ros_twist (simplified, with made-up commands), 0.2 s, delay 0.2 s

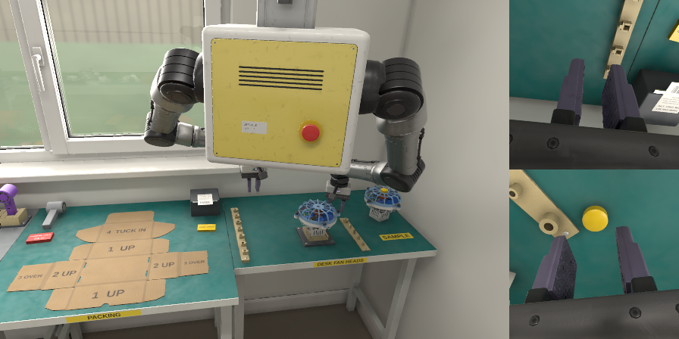R 531 -204 828, 1 0 -100, 9 100 0, 40. L 413 123 939, 0 0 -100, -31 95 0, 21. Base. Camera -736 -58 1540, 90 14 -41, 17 -99 3

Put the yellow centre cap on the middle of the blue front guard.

right_twist: {linear: {x: 0.001, y: 0.001, z: -0.085}, angular: {x: 0.01, y: 0.05, z: 0.06}}
right_gripper: {position: 0.040}
left_twist: {linear: {x: 0.000, y: 0.000, z: 0.000}, angular: {x: 0.00, y: 0.00, z: 0.00}}
left_gripper: {position: 0.021}
cmd_vel: {linear: {x: 0.000, y: 0.000}, angular: {z: 0.00}}
